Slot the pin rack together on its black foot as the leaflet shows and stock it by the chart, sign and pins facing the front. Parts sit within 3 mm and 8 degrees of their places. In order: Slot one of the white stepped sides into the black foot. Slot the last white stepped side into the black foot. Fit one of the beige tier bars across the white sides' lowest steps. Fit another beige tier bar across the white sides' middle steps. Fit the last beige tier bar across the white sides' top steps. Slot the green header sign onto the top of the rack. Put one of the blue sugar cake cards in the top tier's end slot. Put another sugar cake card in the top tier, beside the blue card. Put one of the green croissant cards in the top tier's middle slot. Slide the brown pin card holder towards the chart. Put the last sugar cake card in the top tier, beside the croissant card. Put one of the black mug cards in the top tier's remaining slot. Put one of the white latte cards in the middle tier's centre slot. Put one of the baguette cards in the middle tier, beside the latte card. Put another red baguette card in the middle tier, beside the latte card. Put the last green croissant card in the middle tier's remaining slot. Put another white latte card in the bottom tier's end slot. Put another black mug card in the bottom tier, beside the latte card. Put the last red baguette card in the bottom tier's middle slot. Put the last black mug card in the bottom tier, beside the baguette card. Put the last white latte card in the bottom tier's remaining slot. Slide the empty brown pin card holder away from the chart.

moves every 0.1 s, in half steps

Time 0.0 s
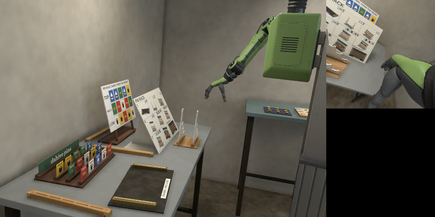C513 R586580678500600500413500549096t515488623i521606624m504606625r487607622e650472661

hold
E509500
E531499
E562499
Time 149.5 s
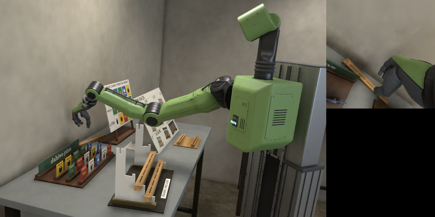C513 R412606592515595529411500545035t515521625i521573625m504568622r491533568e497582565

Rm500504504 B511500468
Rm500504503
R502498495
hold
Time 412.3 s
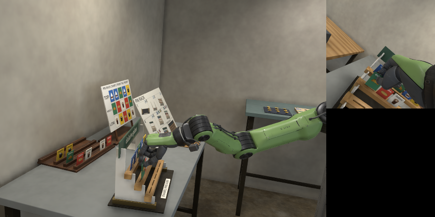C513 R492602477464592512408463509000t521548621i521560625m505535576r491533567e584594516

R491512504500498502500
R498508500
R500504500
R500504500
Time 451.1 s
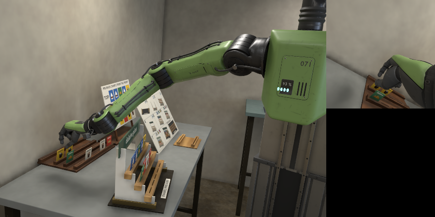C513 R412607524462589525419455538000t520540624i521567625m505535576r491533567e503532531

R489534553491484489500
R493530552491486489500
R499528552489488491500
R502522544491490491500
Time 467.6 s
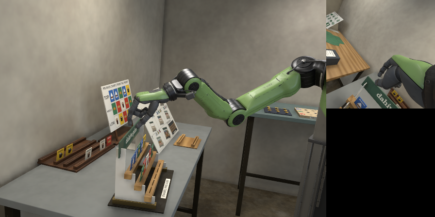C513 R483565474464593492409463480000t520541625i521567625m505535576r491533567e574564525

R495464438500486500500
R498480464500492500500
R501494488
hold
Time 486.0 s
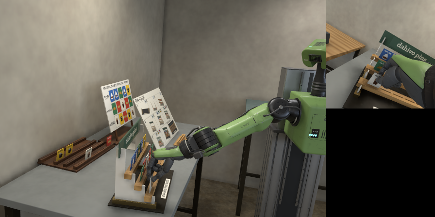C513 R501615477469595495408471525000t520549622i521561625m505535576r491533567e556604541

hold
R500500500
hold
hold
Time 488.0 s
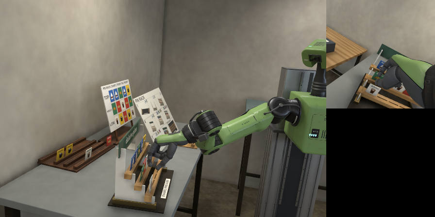C513 R503599473470595490406472519000t520541624i521568625m505535576r491533567e555600536

R520412468494482498500
R521412470493480500500
R519412472492480502500
R522414472492480502500
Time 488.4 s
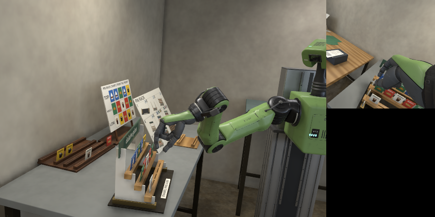C513 R507580466473594481404474507000t520541624i521568625m505535576r491533567e556594527

R522414472492478502500
R524412473492478502500
R524412473491478503500
R525412474491478503500
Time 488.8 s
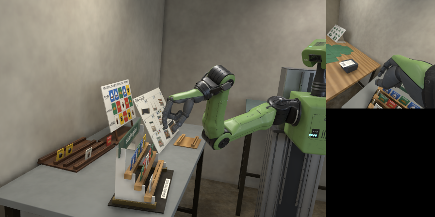C513 R513560460476592470404472492000t520541624i521568625m505535576r491533567e558586517

R524416475491478503500
R522426479491482503500
R519440484492486504500
R511466491495492504500
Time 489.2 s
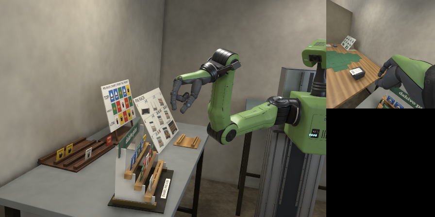C513 R517546456478590462407469482000t520541624i521568625m505535576r491533567e561577509

R502488497
hold
R500500500500500500500
B500500499
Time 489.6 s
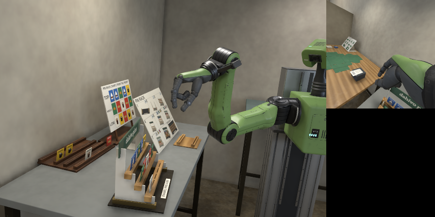C513 R517545456477590462407469482000t520541624i521568625m505535576r491533567e562577509

B497500493
B492500482
R501498503 B487500469
R498496506 B481501456
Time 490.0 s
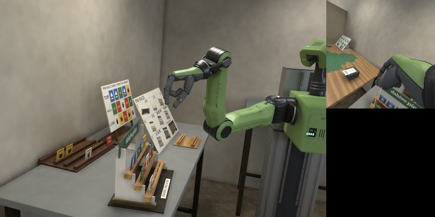C513 R510545471475590463406469488000t520541624i521568625m505535576r491533567e559577518

R500496504 B477501446
R499496506 B473501439
R501498503 B471502432
B469502427
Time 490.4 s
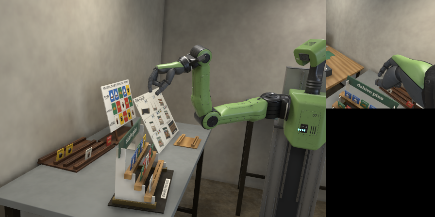C513 R496545518468590469405469507000t520541624i521568625m505535576r491533567e554576552

B468502426
R502498501500500500500 B468502427
B470502428
B473502434
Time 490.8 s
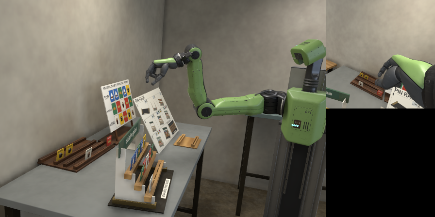C513 R492545572462590477409469528000t520541624i521568625m505535576r491533567e556576592

B476502442
R500502496 B480501453
B484501464
R500502494 B489501476
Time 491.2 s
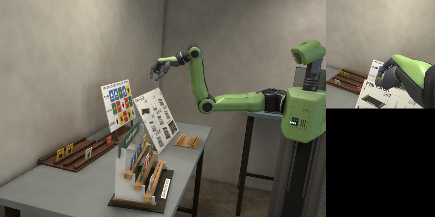C513 R496545604459590482414469540000t520541624i521568625m505535576r491533567e563576619

R500502494 B495500488
R500502494 B503500496
B510500497
B518500494
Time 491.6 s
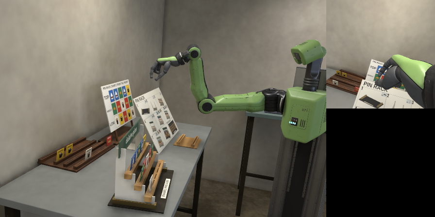C513 R495545603459590482414469540000t520541624i521568625m505535576r491533567e563577620

B526500491
B534500488
B541500487
B548499486
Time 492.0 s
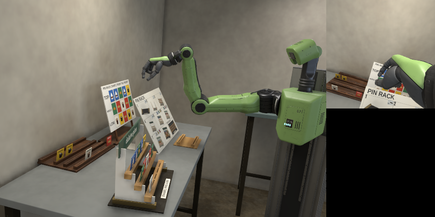C513 R484545598459589483415469543000t520541624i521568625m505535576r491533567e553577613

B553499485
B558499486
B563499485
B566499484
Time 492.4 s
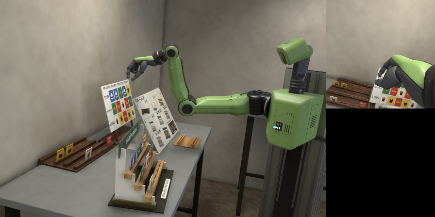C513 R466545589458590485417469547000t520541624i521568625m505535576r491533567e536577602

B569499484
B570499484
R500500500500500500500 B571499483
B571499483
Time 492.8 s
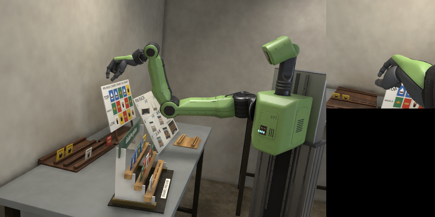C513 R443545578457590488420469551000t520541624i521568625m505535576r491533567e515577588

B570499483
B567499484
B564499485
R502498500 B560499486
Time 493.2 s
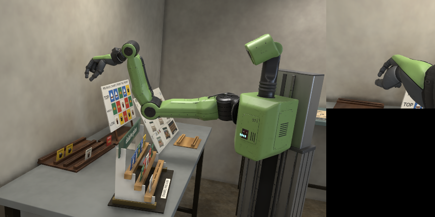C513 R422545570457590490422469554000t520541624i521568625m505535576r491533567e493577576

B555499487
B549499489
R502498502 B543499491
B537499493
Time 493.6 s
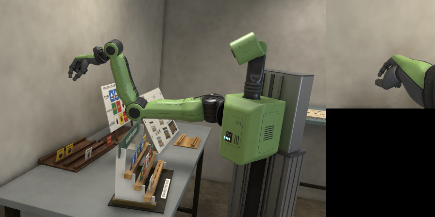C513 R406545564456590491424469557000t520541624i521568625m505535576r491533567e477577568

B529499495
B521500496
B513500498
hold
